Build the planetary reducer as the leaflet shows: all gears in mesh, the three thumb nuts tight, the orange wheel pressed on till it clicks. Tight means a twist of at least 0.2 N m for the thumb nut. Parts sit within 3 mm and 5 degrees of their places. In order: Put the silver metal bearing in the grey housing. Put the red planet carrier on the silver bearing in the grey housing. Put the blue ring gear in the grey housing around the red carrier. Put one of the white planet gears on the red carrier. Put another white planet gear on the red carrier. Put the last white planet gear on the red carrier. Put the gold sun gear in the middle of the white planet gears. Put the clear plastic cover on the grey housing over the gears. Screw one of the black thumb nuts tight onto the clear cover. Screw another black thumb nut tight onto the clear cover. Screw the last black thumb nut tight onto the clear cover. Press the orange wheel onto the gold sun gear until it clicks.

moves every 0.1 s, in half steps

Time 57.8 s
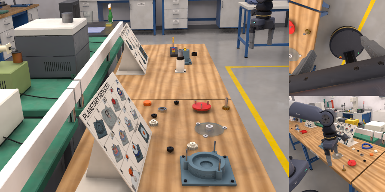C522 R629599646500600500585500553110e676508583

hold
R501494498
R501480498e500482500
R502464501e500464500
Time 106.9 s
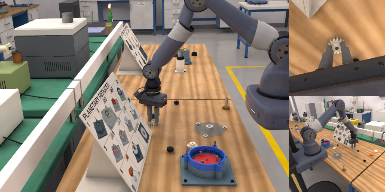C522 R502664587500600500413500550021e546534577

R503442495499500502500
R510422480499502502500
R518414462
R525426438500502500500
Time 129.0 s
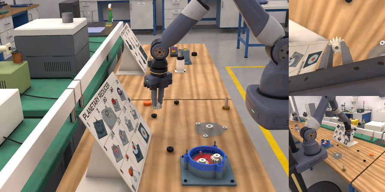C522 R508639572494600507578500562021e562513565

R550500401498514499500
R550500401500512500500
R550500401500512500500
R549498403498514499500
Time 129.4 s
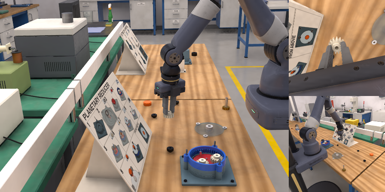C522 R518639550495600508584500554021e566510553

R549498403498514499500
R550498401500512500500
R550500401500512500500
R549500403498514499500
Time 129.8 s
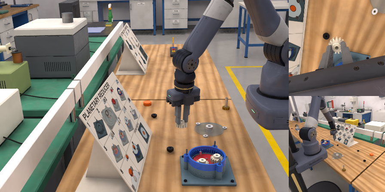C522 R529639528496600508589500546021e571508540

R549500403498514499500
R548502405498512499500
R543512416498512499500
R534524432497510501500
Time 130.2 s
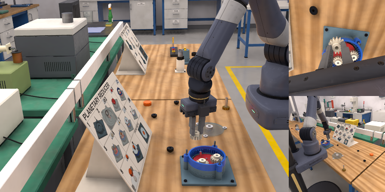C522 R539640508497600508593500536021e576509528

R519532460497506501500
R507534488
R500522500
R501506503500500500500
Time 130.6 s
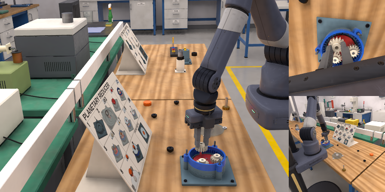C522 R541647502497600507594500534021e574514522

hold
hold
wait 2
R500500504
hold
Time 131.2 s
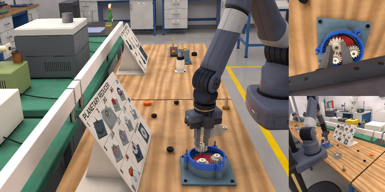C522 R541647503497600508594500534021e574514522

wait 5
R501500503
R500502504500502500500
R500504504
R500506504
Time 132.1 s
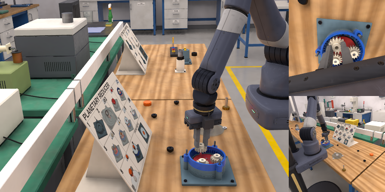C522 R541647503497600508594500533021e573514522

R501506503
R501504503
R502502501
R502504501
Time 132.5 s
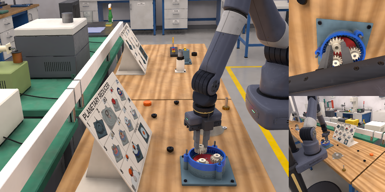C522 R541649503497600508594500533021e573515522

R501506503
R501508503
R502510501
R502510501
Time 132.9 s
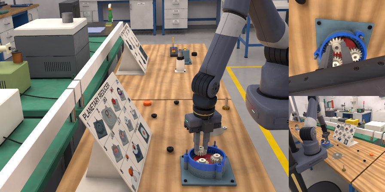C522 R541651503497600508594500533021e572516521

R501510503
R499510502
R499508502
R502508501
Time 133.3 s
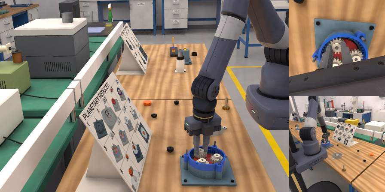C522 R541653503497600508594500533021e570518520

R501506503
R501498503
hold
hold
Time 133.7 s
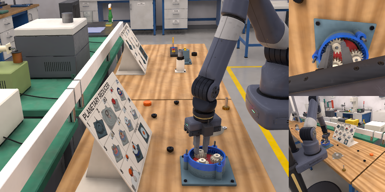C522 R541654503497600508594500533021e570518520

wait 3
R502500501500500500514
R502500501500502500507
hold
R501498503
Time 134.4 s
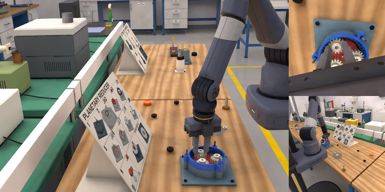C522 R541654503497600508595500532028e570519520

R501496503
R501478503
R501454503
R508442521
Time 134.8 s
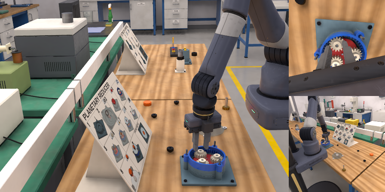C522 R541651503497600508595500532028e573515522

R521444547498498499500
R530462574497498498500
R535484589
R538498597498500499500
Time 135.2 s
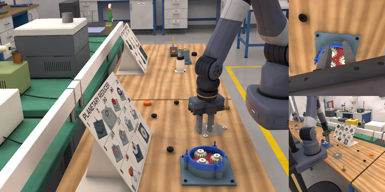C522 R546641515498600506594500533028e578506533

R539500598498500499500
R540500601498500499500
R538500600497500501500
R539500598498500499500
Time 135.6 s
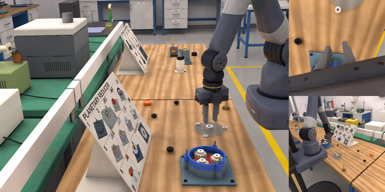C522 R554641536498600504594500533028e579502545

R539498598498500499500
R538498600
R538500600498498499500
R538500600
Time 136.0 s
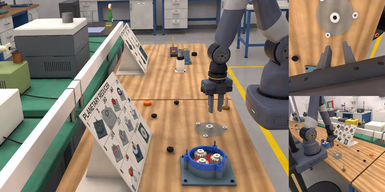C522 R564641560499600502594501534028e581500560

R538500600498500499500
R538500600
R538500600
R539500598501498498500
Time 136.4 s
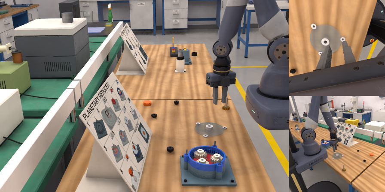C522 R572641582499600500594501534028e585499577

R540500601
R538500600
R539500603
R538500600501500498500
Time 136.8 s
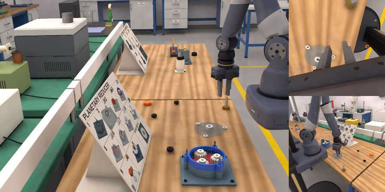C522 R581641603499600500594501534028e593500591

R538500600
R536510592
R531522581
R518532555
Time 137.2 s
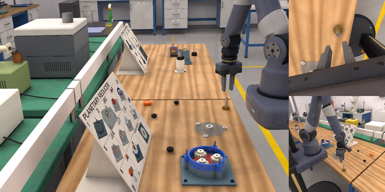C522 R589643622500600500594500534028e599503604

R508536526
R502526508
hold
hold
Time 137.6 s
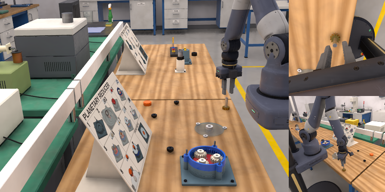C522 R590649626500600500594500534028e598508610

hold
hold
hold
R499500497
hold
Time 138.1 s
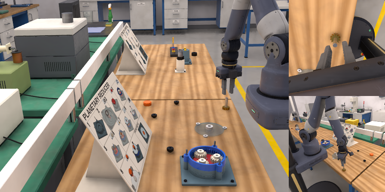C522 R590649626500600500594500534028e598508610

hold
R497514493
R493530489
R493542491
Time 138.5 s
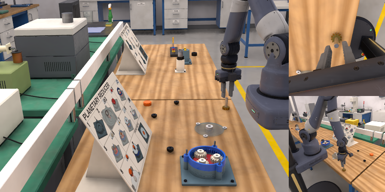C522 R589653624500600500594500534028e595510612

R499544497499498502500
R500536500
R500524500500500500500
hold
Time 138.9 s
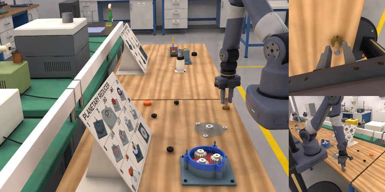C522 R588660624500600500594500535028e592517619

R501502498
hold
R501500498500500500472
hold
hold
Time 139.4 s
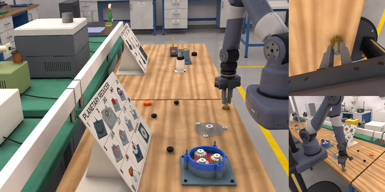C522 R589660624500600500594500535013e591518619

hold
hold
hold
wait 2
R500470500500502500500
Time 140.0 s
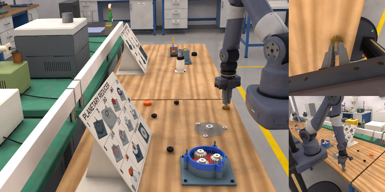C522 R589660624500600500594500535011e591518619

R499438495
R492418474500504500500
R484412453500506500500
R477426430500506500500
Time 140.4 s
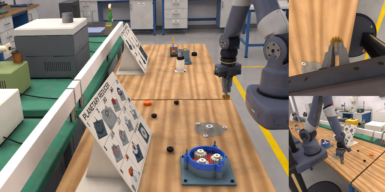C522 R586642617500600500595500531011e597503602

R471446413500504500500
R465464402500504500500
R464480397497506501500
R464490392497506501500
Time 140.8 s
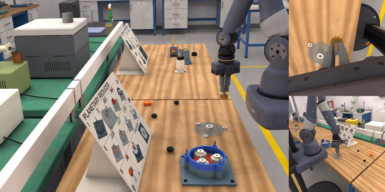C522 R579635595500600500596500528011e597496583

R464496392499506502500
R462500391499506502500
R463500394497506501500
R462500391497506501500
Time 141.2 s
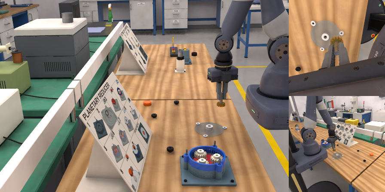C522 R571635572500600501597500523011e593495569

R462500391497506501500
R464500392497506501500
R464500392
R462502391497504501500
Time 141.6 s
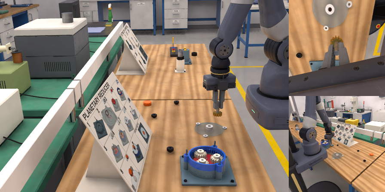C522 R563635549500600501598500520011e589496556

R462502391498506499500
R464500392498506499500
R464500392499506502500
R463500394499506502500
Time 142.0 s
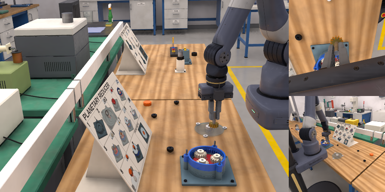C522 R555635525500600501599500515011e586499543

R465500395497506501500
R465500395497506501500
R464502397498506499500
R468516409498506499500
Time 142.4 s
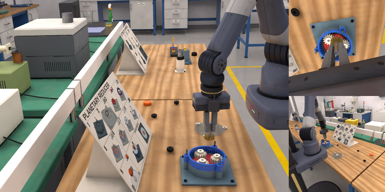C522 R548635503500600501599500511011e583504531

R476530427
R487538460
R494536490
R501522503
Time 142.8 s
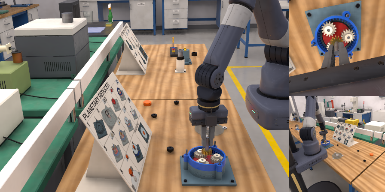C522 R545643495500600500600500510011e577511523

hold
R502500501500502500500
hold
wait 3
R502498504
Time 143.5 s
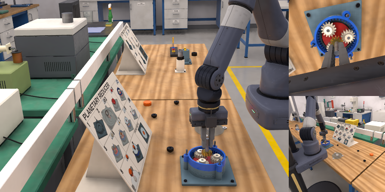C522 R545644495500600500600500509011e577512522

hold
R501496503
hold
R501498503
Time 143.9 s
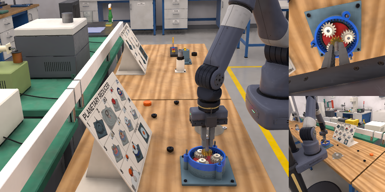C522 R545643495500600500600500509011e577512522

hold
hold
R501502503
R501504503
R502508501
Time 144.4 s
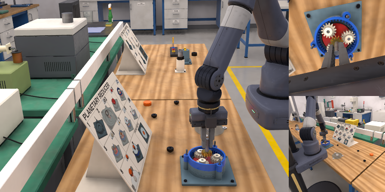C522 R545644496500600500600500509011e577512522

R502508501
R502508501
R501508503
R501506503
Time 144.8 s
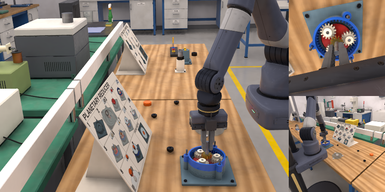C522 R545647496500600500600500509011e575514521

R501504503
R502502501
R502504501
R500508500
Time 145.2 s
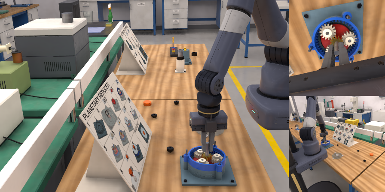C522 R545648495500600500600500509011e575514521

R499510502
R501510503
R502508501
R502504501
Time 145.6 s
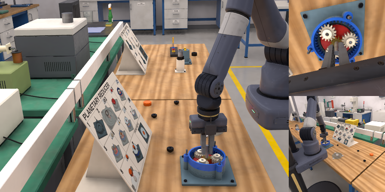C522 R545650495500600500600500509011e574516520

R502498501
hold
hold
R501498503
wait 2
R502498501500500500514
R502498501500500500508
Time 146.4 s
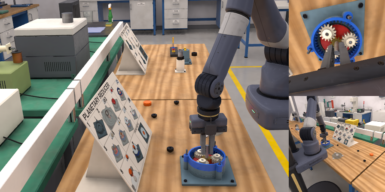C522 R545650495500600500600500509018e574516520

hold
hold
hold
hold
R501500503
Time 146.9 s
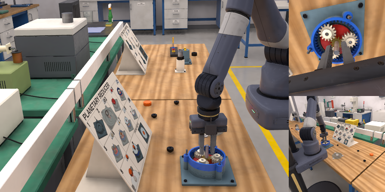C522 R545650495500600500600500509020e574516520

hold
R501498503
R502478501
R501454503
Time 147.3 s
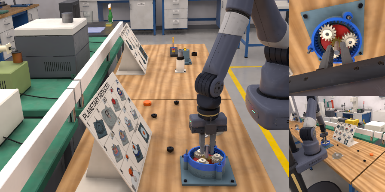C522 R545648495500600500600500509019e574515520

R506440522
R511440548500500500527
R516460575
R519484593
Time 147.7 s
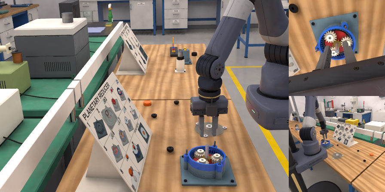C522 R546638502500600500600500509030e581506530

R519498600
R521500601
R520500603
R520500603
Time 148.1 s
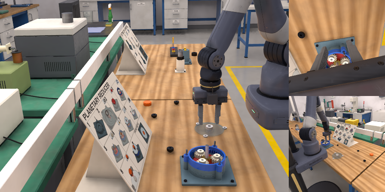C522 R551637527500600500600500509046e582501542

R521500601
R521498601
R522498604
R520500603
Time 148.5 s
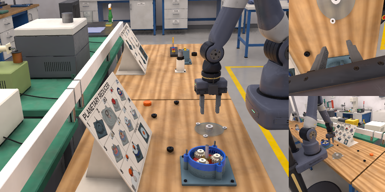C522 R556637549500600499600500509046e583499554

R519512600502502501500
R517526596
R515546576
R511562551
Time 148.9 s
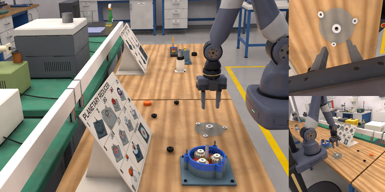C522 R560641567500600499600500508046e578502567

R505560526
R500546512
R500524504
R502508501
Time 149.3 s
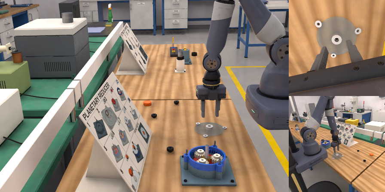C522 R561652572500600500600500508046e566510571

hold
hold
R500516500
R500536500
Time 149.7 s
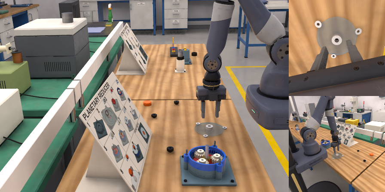C522 R561654572500600500600500508046e564511571

R500546500
R501548498
R501538498
R502526501
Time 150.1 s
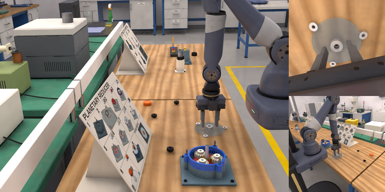C522 R560664571500600500600500508046e555521572

R502512501
hold
hold
R502498501500500500472
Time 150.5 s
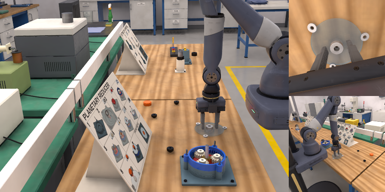C522 R561665571500600500600500508046e553523573

hold
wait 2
R500500500
hold
hold
